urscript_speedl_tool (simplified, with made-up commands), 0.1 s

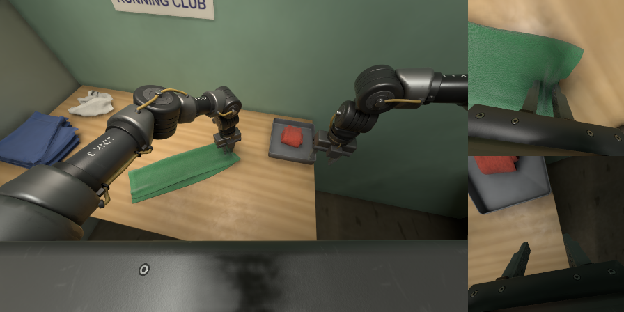R 311 521 322, 0 100 0, 97 0 -26, 60. L -28 665 460, 0 100 0, 92 0 40, 22. Base. Head 0 57. Camera 1534, 0 84 54, 100 0 0

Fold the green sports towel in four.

right: speedl(in_tool([0.000, 0.000, 0.000, 0.00, 0.00, 0.00]), a=5)
right: rq_move(116)
left: speedl(in_tool([-0.004, -0.020, 0.011, 0.00, 0.00, 0.00]), a=5)
left: rq_move(214)
set_base([0.000, 0.000, 0.00])
set_head([0.00, 0.00])
